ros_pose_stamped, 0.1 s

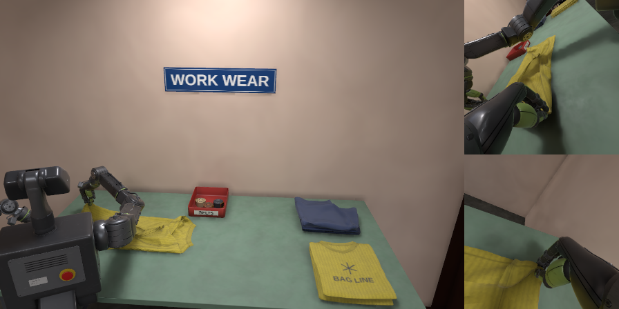R 670 -96 76, 1 0 -100, 78 63 1, 0, tips 14 36 124, 21 50 125, 6 49 125, -13 47 122, -28 49 109. L 390 69 77, -6 -8 -100, -5 100 -8, 0, tips 14 -44 124, 23 -53 126, 4 -52 126, -13 -47 122, -27 -49 109. Base. Camera -1072 -219 994, 86 -35 -37, -37 -93 0
right_pose: {position: {x: 0.6697, y: -0.0963, z: 0.0760}, orientation: {x: 0.430, y: 0.903, z: 0.004, w: 0.004}}
right_gripper: {position: 0.0000}
right_thumb: {thumb_x: 0.0144, thumb_y: 0.0364, thumb_z: 0.1239}
right_index: {index_x: 0.0212, index_y: 0.0496, index_z: 0.1254}
right_middle: {middle_x: 0.0059, middle_y: 0.0485, middle_z: 0.1250}
right_ring: {ring_x: -0.0126, ring_y: 0.0474, ring_z: 0.1218}
right_little: {little_x: -0.0276, little_y: 0.0493, little_z: 0.1091}
left_pose: {position: {x: 0.3897, y: 0.0689, z: 0.0772}, orientation: {x: 0.026, y: -0.998, z: 0.040, w: 0.029}}
left_gripper: {position: 0.0000}
left_thumb: {thumb_x: 0.0137, thumb_y: -0.0439, thumb_z: 0.1242}
left_index: {index_x: 0.0230, index_y: -0.0530, index_z: 0.1258}
left_middle: {middle_x: 0.0038, middle_y: -0.0524, middle_z: 0.1264}
left_ring: {ring_x: -0.0127, ring_y: -0.0467, ring_z: 0.1219}
left_little: {little_x: -0.0273, little_y: -0.0492, little_z: 0.1092}
base: {forward: 0.0000, left: 0.0000, turn_left: 0.000}

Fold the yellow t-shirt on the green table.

right_pose: {position: {x: 0.6772, y: -0.0844, z: 0.0558}, orientation: {x: 0.430, y: 0.903, z: 0.004, w: 0.005}}
right_thumb: {thumb_x: 0.0185, thumb_y: 0.0670, thumb_z: 0.1099}
right_index: {index_x: 0.0189, index_y: 0.0318, index_z: 0.1171}
right_middle: {middle_x: 0.0052, middle_y: 0.0397, middle_z: 0.1203}
right_ring: {ring_x: -0.0126, ring_y: 0.0478, ring_z: 0.1217}
right_little: {little_x: -0.0276, little_y: 0.0498, little_z: 0.1091}
left_pose: {position: {x: 0.3960, y: 0.0801, z: 0.0582}, orientation: {x: 0.028, y: -0.998, z: 0.046, w: 0.033}}
left_thumb: {thumb_x: 0.0192, thumb_y: -0.0748, thumb_z: 0.1084}
left_index: {index_x: 0.0194, index_y: -0.0349, index_z: 0.1181}
left_middle: {middle_x: 0.0048, middle_y: -0.0420, middle_z: 0.1211}
left_ring: {ring_x: -0.0127, ring_y: -0.0466, ring_z: 0.1219}
left_little: {little_x: -0.0273, little_y: -0.0496, little_z: 0.1091}
base: {forward: -0.0001, left: -0.0002, turn_left: 0.000}
